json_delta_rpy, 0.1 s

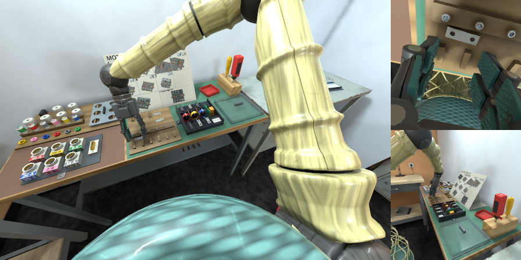R 538 151 55, -37 -3 -93, 8 -100 0, 50. Camera 127 -17 482, 66 -15 -74, -22 -98 0

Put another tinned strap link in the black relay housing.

{"arm": {"position": {"x": -0.1, "y": -0.4, "z": -3.1}}}
